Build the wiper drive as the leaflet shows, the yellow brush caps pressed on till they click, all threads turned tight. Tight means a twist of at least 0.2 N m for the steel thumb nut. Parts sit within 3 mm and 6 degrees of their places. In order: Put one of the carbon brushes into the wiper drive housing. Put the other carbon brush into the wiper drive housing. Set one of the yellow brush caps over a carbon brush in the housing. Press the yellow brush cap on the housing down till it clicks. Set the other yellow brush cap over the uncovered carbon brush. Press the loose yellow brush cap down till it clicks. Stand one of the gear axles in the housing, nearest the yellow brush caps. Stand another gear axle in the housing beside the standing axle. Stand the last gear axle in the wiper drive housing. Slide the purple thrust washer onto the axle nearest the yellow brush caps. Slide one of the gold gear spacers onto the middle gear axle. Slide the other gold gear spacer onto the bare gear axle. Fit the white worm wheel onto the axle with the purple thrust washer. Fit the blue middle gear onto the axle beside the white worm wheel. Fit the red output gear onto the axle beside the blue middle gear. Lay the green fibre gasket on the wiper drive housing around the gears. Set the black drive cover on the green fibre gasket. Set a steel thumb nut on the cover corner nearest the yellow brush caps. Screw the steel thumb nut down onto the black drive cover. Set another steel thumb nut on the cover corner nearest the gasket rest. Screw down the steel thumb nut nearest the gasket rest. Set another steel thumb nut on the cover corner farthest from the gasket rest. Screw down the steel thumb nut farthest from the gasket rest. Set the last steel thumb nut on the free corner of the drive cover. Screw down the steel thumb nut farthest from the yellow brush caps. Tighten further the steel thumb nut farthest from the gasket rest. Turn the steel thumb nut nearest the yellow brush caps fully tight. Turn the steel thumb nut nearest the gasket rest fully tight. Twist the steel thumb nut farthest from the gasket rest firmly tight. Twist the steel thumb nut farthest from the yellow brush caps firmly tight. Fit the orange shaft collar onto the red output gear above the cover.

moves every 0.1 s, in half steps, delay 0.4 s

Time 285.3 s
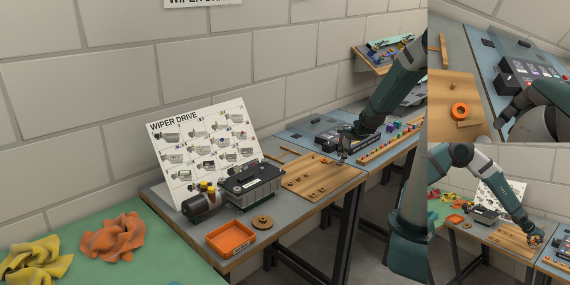C525 R620644523484599502513500599020t515522624i515571625m507543574e633526436

R500526500i500495500
R500516500t500505500i500494500
Rt500504500i500494500
Rt500502499i500497499
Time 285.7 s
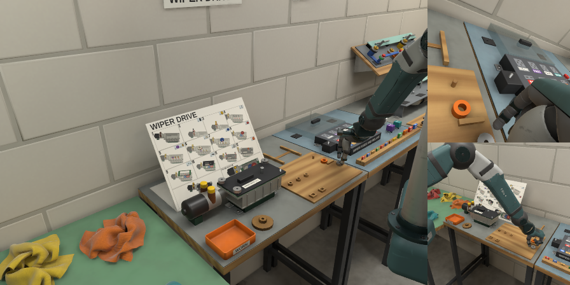C525 R620647523484599502513500599016t515525624i515569626m507543574e633528437

Rt500506498i501493498m500500498
Rt501512496i502489496m500500497
Rt501513496i502488496m500500497
R499494498502500499500t501513496i502487496m500500497
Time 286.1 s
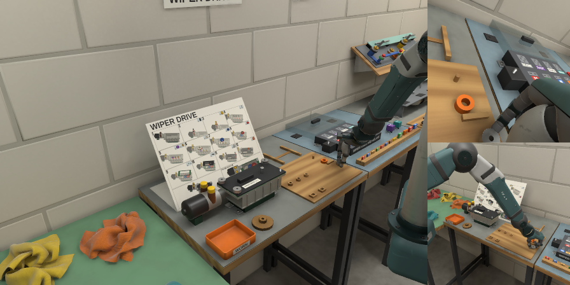C525 R620650523484599502513500599011t515528625i515565626m507543574e633530438

R491468494502498499500t501513497m500500497
R478442486500496500500m500500497
R451438469500490500500m500500497
R423450452500486500500
